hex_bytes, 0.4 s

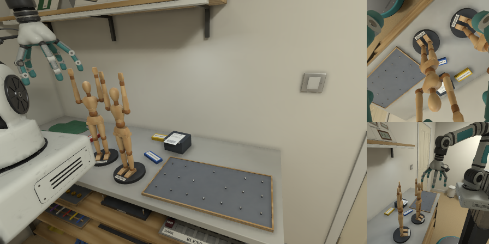R -436 96 657, 6 99 11, 49 -13 86, 150, tips 0 -83 147, 79 -25 147, 49 67 147, -49 67 147, -78 -26 147. Camera 600, -2 41 91, 100 4 0

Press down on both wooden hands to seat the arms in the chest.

8EB5CF81D85B8028020BD80080C7FF8008008008008008008008008007FA8087F4
